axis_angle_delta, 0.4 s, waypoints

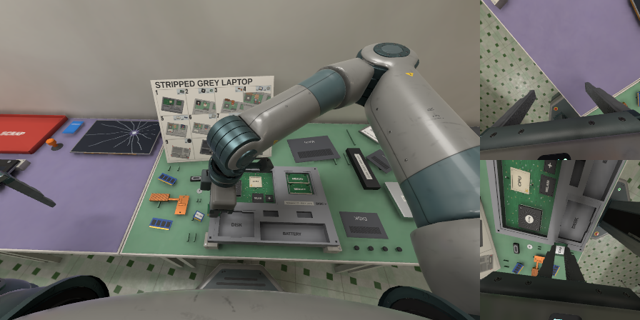R 321 82 97, -3 24 -97, -99 -10 1, 22. L 253 551 125, 0 0 -100, 87 -50 0, 128. Base. Camera 129 5 556, 62 2 -78, 3 -100 0

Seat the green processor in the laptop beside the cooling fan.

right position: 9.4 -9.2 0.0; rotation: -0.89 0.00 -0.45 10.8; gripper: 1.0
left position: 0.0 0.0 0.0; rotation: 0.94 0.33 0.01 0.1
base: 0.0 0.0 0.0
